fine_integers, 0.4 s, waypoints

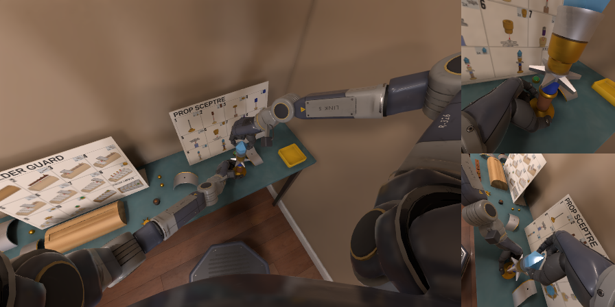R 477 -95 1019, 0 0 -100, 43 90 0, 22, tips 14 21 124, 14 70 125, 6 45 63, -10 43 56, -22 42 51. L 477 -90 814, 15 -71 -69, -98 -19 -1, 29, tips 22 -16 125, 18 -76 125, 6 -45 63, -10 -43 56, -22 -42 51. Base. Camera 98 -8 1573, 53 -7 -84, -12 -99 0
47681,-9523,101901,-6909,-30622,70,2175,1436,2090,12432,1444,7044,12538,632,4488,6261,-1004,4324,5573,-2184,4160,5120,47730,-9029,81428,19272,-16052,8396,2929,2202,-1591,12467,1770,-7574,12509,628,-4466,6264,-1041,-4307,5580,-2198,-4181,5109,0,0,0

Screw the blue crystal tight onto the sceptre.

47570,-9483,101887,777,-31390,100,3142,1431,1320,12448,1442,7880,12547,632,4488,6461,-1004,4224,5673,-2117,4073,5201,47507,-8839,79984,19484,-16044,8065,1437,1609,-3160,12242,1621,-6529,12385,629,-4469,6255,-1063,-4341,5555,-2140,-4114,5124,10,7,2
